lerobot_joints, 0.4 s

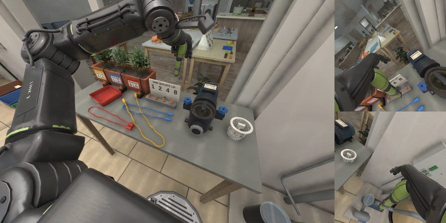R joints 21 105 22 108 106 -91 23, 344 -414 340, 0 0 -100, 100 0 0, 96, tips 15 -12 123, 23 106 124, 6 106 125, -10 40 66, -21 39 60. L joints 115 46 -84 109 71 -82 61, 520 155 296, 23 -1 -97, -97 7 -23, 96, tips 15 12 123, 23 -106 124, 6 -106 125, -10 -40 66, -21 -39 60. Torso joints 312. Base. Head 24 46. Camera 94 32 482, 63 28 -72, 41 -91 0
{"right_j1.pos": 21.4, "right_j2.pos": 104.8, "right_j3.pos": 22.3, "right_j4.pos": 107.8, "right_j5.pos": 105.6, "right_j6.pos": -91.5, "right_j7.pos": 22.9, "right_grip.pos": 100, "right_thumb_x.pos": 15.1, "right_thumb_y.pos": -12.3, "right_thumb_z.pos": 123.0, "right_index_x.pos": 23.2, "right_index_y.pos": 105.5, "right_index_z.pos": 124.3, "right_middle_x.pos": 5.9, "right_middle_y.pos": 106.3, "right_middle_z.pos": 125.3, "right_ring_x.pos": -9.8, "right_ring_y.pos": 40.3, "right_ring_z.pos": 66.2, "right_little_x.pos": -21.0, "right_little_y.pos": 38.6, "right_little_z.pos": 60.0, "left_j1.pos": 115.0, "left_j2.pos": 45.5, "left_j3.pos": -83.6, "left_j4.pos": 108.7, "left_j5.pos": 71.0, "left_j6.pos": -82.0, "left_j7.pos": 60.5, "left_grip.pos": 100, "left_thumb_x.pos": 15.1, "left_thumb_y.pos": 12.3, "left_thumb_z.pos": 123.0, "left_index_x.pos": 23.3, "left_index_y.pos": -105.5, "left_index_z.pos": 124.3, "left_middle_x.pos": 5.9, "left_middle_y.pos": -106.2, "left_middle_z.pos": 125.3, "left_ring_x.pos": -9.7, "left_ring_y.pos": -40.1, "left_ring_z.pos": 66.5, "left_little_x.pos": -21.5, "left_little_y.pos": -38.7, "left_little_z.pos": 59.5, "t1.pos": 311.8, "forward.pos": 0.0, "left.pos": 0.0, "turn_left.pos": 0.0, "pan.pos": 24.1, "tilt.pos": 46.0}

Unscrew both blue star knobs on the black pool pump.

{"right_j1.pos": 21.4, "right_j2.pos": 104.9, "right_j3.pos": 22.4, "right_j4.pos": 107.7, "right_j5.pos": 105.6, "right_j6.pos": -91.4, "right_j7.pos": 22.8, "right_grip.pos": 100, "right_thumb_x.pos": 14.9, "right_thumb_y.pos": -12.0, "right_thumb_z.pos": 123.1, "right_index_x.pos": 23.3, "right_index_y.pos": 105.6, "right_index_z.pos": 124.3, "right_middle_x.pos": 5.5, "right_middle_y.pos": 106.3, "right_middle_z.pos": 125.3, "right_ring_x.pos": -10.0, "right_ring_y.pos": 40.5, "right_ring_z.pos": 66.2, "right_little_x.pos": -20.8, "right_little_y.pos": 38.6, "right_little_z.pos": 60.0, "left_j1.pos": 114.8, "left_j2.pos": 47.9, "left_j3.pos": -83.3, "left_j4.pos": 109.0, "left_j5.pos": 80.3, "left_j6.pos": -89.2, "left_j7.pos": 60.0, "left_grip.pos": 100, "left_thumb_x.pos": 15.0, "left_thumb_y.pos": 12.0, "left_thumb_z.pos": 123.1, "left_index_x.pos": 23.3, "left_index_y.pos": -105.6, "left_index_z.pos": 124.3, "left_middle_x.pos": 5.5, "left_middle_y.pos": -106.2, "left_middle_z.pos": 125.3, "left_ring_x.pos": -9.6, "left_ring_y.pos": -40.2, "left_ring_z.pos": 66.1, "left_little_x.pos": -21.4, "left_little_y.pos": -39.0, "left_little_z.pos": 59.4, "t1.pos": 311.7, "forward.pos": 0.0, "left.pos": 0.0, "turn_left.pos": 0.0, "pan.pos": 24.0, "tilt.pos": 46.0}
